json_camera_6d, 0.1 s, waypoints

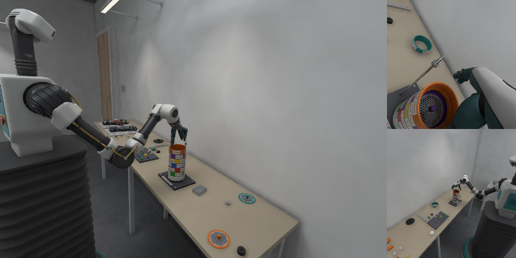R -91 78 1089, 1 97 25, 39 -23 89, 96, tips 16 -19 120, 22 114 121, 4 114 125, -10 44 56, -22 42 51. Base. Camera 609, 7 -96 -26
{"arm": {"position": [-0.091, 0.078, 1.089], "rotation": [-0.919, -0.090, 0.383, 0.393, -0.234, 0.889], "gripper": 0.096, "thumb": [0.016, -0.019, 0.120], "index": [0.022, 0.114, 0.121], "middle": [0.004, 0.114, 0.125], "ring": [-0.010, 0.044, 0.056], "little": [-0.022, 0.042, 0.051]}, "base": [0.000, 0.000, 0.000]}

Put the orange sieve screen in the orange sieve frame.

{"arm": {"position": [-0.091, 0.078, 1.089], "rotation": [-0.919, -0.091, 0.383, 0.393, -0.234, 0.889], "gripper": 0.096, "thumb": [0.017, -0.020, 0.120], "index": [0.022, 0.114, 0.121], "middle": [0.005, 0.114, 0.124], "ring": [-0.010, 0.044, 0.056], "little": [-0.022, 0.042, 0.052]}, "base": [-0.001, 0.000, 0.000]}
